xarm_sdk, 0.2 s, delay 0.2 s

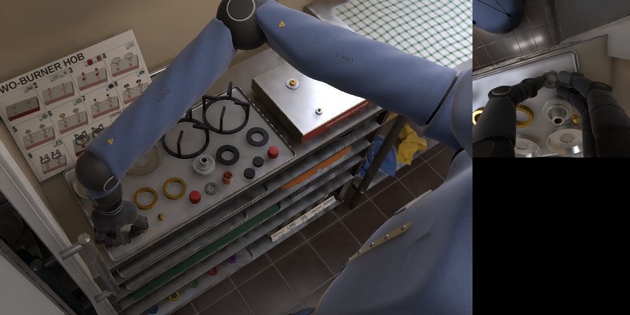R 667 283 31, 0 0 -100, 52 85 0, 22, tips 0 -23 176, 15 21 178, -15 21 178. Base. Camera 143 457 1229, 34 -40 -85, -71 -70 4
arm.set_servo_cartesian([666.7, 282.8, 31.4, 180.0, 0.2, 148.7])
arm.set_gripper_position(122)
arm.move_thumb(0.0, -23.0, 176.2)
arm.move_index(15.2, 21.3, 178.0)
arm.move_middle(-15.2, 21.3, 178.0)
base.move(0.0, 0.0, 0.0)

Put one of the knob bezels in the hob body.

arm.set_servo_cartesian([666.9, 283.0, 31.5, 179.9, 0.2, 148.7])
arm.set_gripper_position(71)
arm.move_thumb(0.0, -19.0, 176.2)
arm.move_index(15.2, 16.3, 178.0)
arm.move_middle(-15.2, 16.3, 178.0)
base.move(0.0, 0.1, 0.0)
